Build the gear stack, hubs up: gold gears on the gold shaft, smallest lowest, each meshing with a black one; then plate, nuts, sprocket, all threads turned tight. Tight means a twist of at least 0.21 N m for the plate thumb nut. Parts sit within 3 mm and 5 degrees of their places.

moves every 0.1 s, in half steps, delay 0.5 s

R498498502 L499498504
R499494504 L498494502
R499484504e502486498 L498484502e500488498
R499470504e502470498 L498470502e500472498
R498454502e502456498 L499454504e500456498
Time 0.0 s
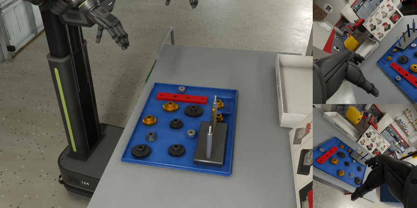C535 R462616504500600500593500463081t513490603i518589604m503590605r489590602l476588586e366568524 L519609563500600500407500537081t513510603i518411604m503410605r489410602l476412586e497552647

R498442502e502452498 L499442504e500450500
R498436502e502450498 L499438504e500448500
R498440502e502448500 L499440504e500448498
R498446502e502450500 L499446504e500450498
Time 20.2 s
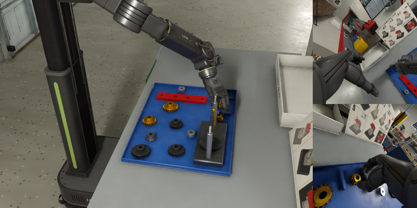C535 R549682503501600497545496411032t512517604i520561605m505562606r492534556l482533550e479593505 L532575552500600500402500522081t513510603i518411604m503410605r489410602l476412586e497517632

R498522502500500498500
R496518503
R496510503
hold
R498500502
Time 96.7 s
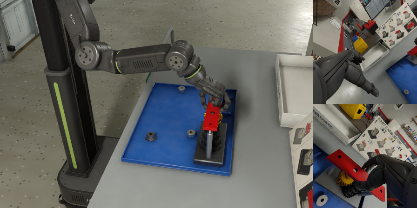C535 R538657470503600500597497477035t513516604i520563605m506563605r491536547l482535543e447626503 L532575552500600500402500522081t513510603i518411604m503410605r489410602l476412586e497518633

R496522503
R498522502
R499514504
hold
hold
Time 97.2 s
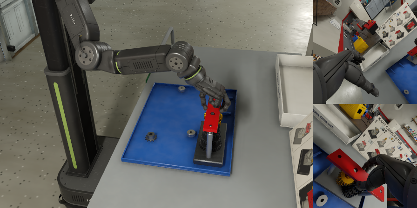C535 R538658470503600500597497477035t513516604i519563605m506563605r491536547l482535543e447626503 L532575552500600500402500522081t513510603i518411604m503410605r489410602l476412586e497518633

R498498502t501518496i499491498m499492498
Rt500506499i500497499m500497499
Rt500499500i500501500m500501500
Rt500499500i500501500
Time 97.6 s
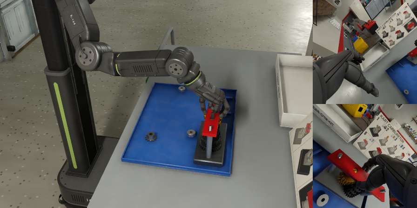C535 R538662470503600500597497477035t513516604i519563605m506563605r491536547l482535543e446627504 L532575552500600500402500522081t513510603i518411604m503410605r489410602l476412586e497518633

Rt500499500i500502500m500502500
Rt500498500i500502500m500502500
Rt500494500i500505500m500506500r500499501l500500501
Rm500504500l501498502
Rt500497500r500500504l500498504
Rr500499504l500499503
R497494505t499501500r500499506
R495480507l500501503
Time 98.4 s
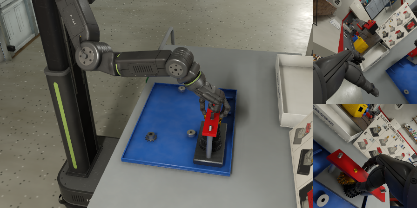C535 R538662470503600500597497477040t513513605i520566605m506566605r491536547l482535543e446627504 L532575552500600500402500522081t513510603i518411604m503410605r489410602l476412586e497518633

R488464516500498500500r500500504
R472466541500494500500r500500502l501500501
R456480568500488500500l501500501
R447500591500482500500e445536525
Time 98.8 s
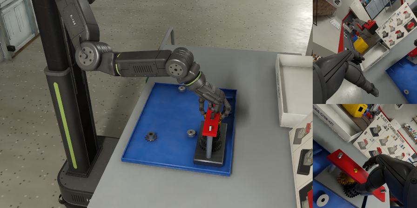C535 R538662470503600500597497477049t513508605i520570605m506569605r491535550l482533546e446627504 L532575552500600500402500522081t513510603i518411604m503410605r489410602l476412586e497518633

R448510605500478502500e446538533
R453520615500476502500l500499501
R462524617500474502500
R468530618503474504500
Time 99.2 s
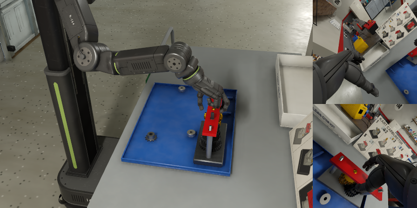C535 R536658472503600499598497478048t512509605i520570605m506569605r491534555l482534549e444628504 L532575552500600500402500522081t513510603i518411604m503410605r489410602l476412586e497518633

R474534617503474504500
R478536619500474502500
R482536620500474502500
R486538620500474502500e489516534
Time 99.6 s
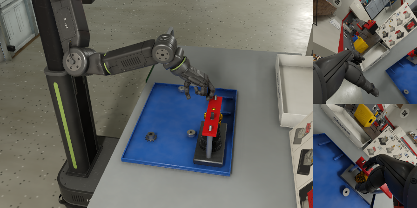C535 R528659490503600499599497490048t512509605i520570605m506569605r491534556l482533549e433635509 L532575552500600500402500522081t513510603i518411604m503410605r489410602l476412586e497518633

R488538617500472502500
R488538617500472502500
R488538615500474502500
R486540607502476502500
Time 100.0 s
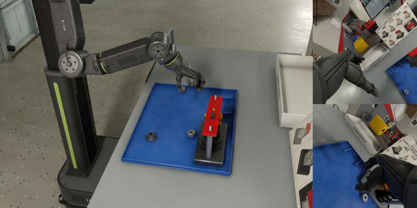C535 R523665511502600499600498506048t512509605i520570605m506569605r491534556l482533550e427639516 L532575552500600500402500522081t513510603i518411604m503410605r489410602l476412586e498518632

R488542595502480500500
R492544566500486500500
R496540537500492500500
R496528515
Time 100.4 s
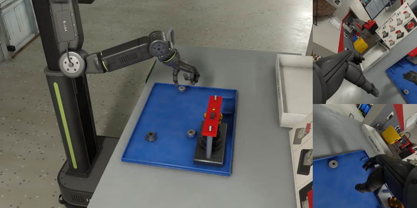C535 R521672532500600499597500523048t512509605i520570605m506569605r491534556l482533550e425642523 L532575552500600500402500522081t513510603i518411604m503410605r489410602l476412586e498518632

hold
hold
hold
hold
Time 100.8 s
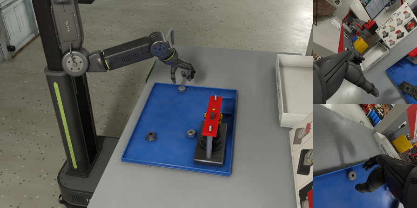C535 R519680549500600499593500535048t512509605i520570605m506569605r491534556l482533550e425645530 L532575552500600500402500522081t513510603i518411604m503410605r489410602l476412586e498518632

Rt500505500i500495500m500495500
Rt501508499i500496500m500496499r500500499
Rt500502500i500498500m500499500r501500500
Rt500504500i500498500m500498500r501500500
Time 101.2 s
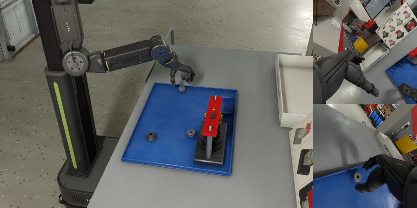C535 R519684551500600500593500537048t512509605i520570605m506569605r491534556l482533550e424645531 L532575552500600500402500522081t513510603i518411604m503410605r489410602l476412586e498518632

R500506502t501513498i500493499m499493499r500500498l500500498
R501518504t500502500i500499500m500499500r499500500l501500500
R501526504t500496500i500501500l500500501
R501528504m500503501r500500501l500500501
R499526504
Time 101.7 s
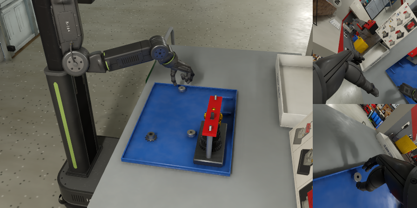C535 R519684551500600500593500537040t513514604i520566605m506566605r492534555l482533550e424645531 L532575552500600500402500522081t513510603i518411604m503410605r489410602l476412586e498518632

R498524502
R498518502
hold
hold
